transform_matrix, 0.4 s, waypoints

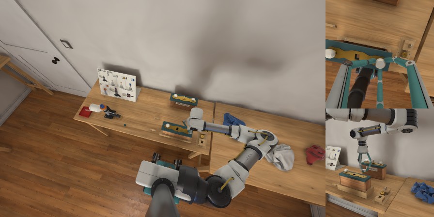R 412 -109 204, 1 -1 -100, -31 -95 0, 27, tips 0 -19 198, 18 11 199, -16 10 199. Base. Camera 36 9 1246, 43 12 -89, 27 -96 0
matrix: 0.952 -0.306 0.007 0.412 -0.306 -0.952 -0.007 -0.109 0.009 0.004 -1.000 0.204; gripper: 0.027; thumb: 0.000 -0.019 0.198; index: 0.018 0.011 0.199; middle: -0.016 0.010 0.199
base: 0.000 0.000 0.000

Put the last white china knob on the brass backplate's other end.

matrix: 0.959 -0.285 0.003 0.405 -0.285 -0.959 0.003 -0.104 0.002 -0.004 -1.000 0.194; gripper: 0.012; thumb: 0.000 0.000 0.192; index: -0.007 -0.004 0.189; middle: 0.009 -0.005 0.188
